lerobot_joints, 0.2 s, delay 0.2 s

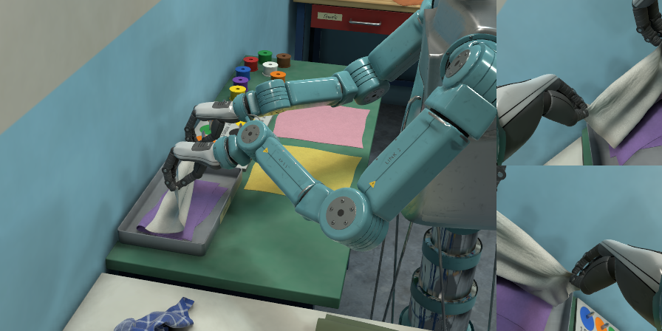R joints 38 14 -50 88 -17 -62 61, 603 -94 123, 43 -3 -90, 90 -5 43, 0, tips 17 39 122, 21 55 123, 4 46 125. L joints 38 22 -51 94 -10 -58 57, 594 108 132, 43 -2 -90, -90 5 -43, 0, tips 16 -41 123, 21 -54 125, 5 -47 125. Torso joints 390. Base. Camera 229 1361 917, 15 -86 -49, -98 -18 2
{"right_j1.pos": 37.8, "right_j2.pos": 14.5, "right_j3.pos": -50.2, "right_j4.pos": 87.6, "right_j5.pos": -17.2, "right_j6.pos": -62.0, "right_j7.pos": 60.6, "right_grip.pos": 0, "right_thumb_x.pos": 17.4, "right_thumb_y.pos": 39.2, "right_thumb_z.pos": 121.8, "right_index_x.pos": 20.8, "right_index_y.pos": 54.5, "right_index_z.pos": 122.6, "right_middle_x.pos": 4.0, "right_middle_y.pos": 45.8, "right_middle_z.pos": 124.5, "left_j1.pos": 37.9, "left_j2.pos": 21.6, "left_j3.pos": -51.1, "left_j4.pos": 93.6, "left_j5.pos": -9.6, "left_j6.pos": -57.6, "left_j7.pos": 56.8, "left_grip.pos": 0, "left_thumb_x.pos": 16.4, "left_thumb_y.pos": -41.1, "left_thumb_z.pos": 123.0, "left_index_x.pos": 20.7, "left_index_y.pos": -53.6, "left_index_z.pos": 125.2, "left_middle_x.pos": 5.2, "left_middle_y.pos": -46.9, "left_middle_z.pos": 125.1, "t1.pos": 390.1, "forward.pos": 0.0, "left.pos": 0.0, "turn_left.pos": 0.0}

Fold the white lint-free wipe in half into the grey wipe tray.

{"right_j1.pos": 38.4, "right_j2.pos": 13.3, "right_j3.pos": -50.1, "right_j4.pos": 83.0, "right_j5.pos": -17.9, "right_j6.pos": -58.7, "right_j7.pos": 61.5, "right_grip.pos": 0, "right_thumb_x.pos": 16.6, "right_thumb_y.pos": 47.0, "right_thumb_z.pos": 118.9, "right_index_x.pos": 20.5, "right_index_y.pos": 52.1, "right_index_z.pos": 121.6, "right_middle_x.pos": 4.6, "right_middle_y.pos": 40.9, "right_middle_z.pos": 121.8, "left_j1.pos": 38.1, "left_j2.pos": 19.3, "left_j3.pos": -51.2, "left_j4.pos": 86.2, "left_j5.pos": -11.1, "left_j6.pos": -52.4, "left_j7.pos": 57.8, "left_grip.pos": 0, "left_thumb_x.pos": 17.5, "left_thumb_y.pos": -58.2, "left_thumb_z.pos": 115.9, "left_index_x.pos": 20.4, "left_index_y.pos": -40.9, "left_index_z.pos": 120.1, "left_middle_x.pos": 4.7, "left_middle_y.pos": -41.1, "left_middle_z.pos": 121.5, "t1.pos": 390.1, "forward.pos": 0.0, "left.pos": -0.2, "turn_left.pos": 0.0}
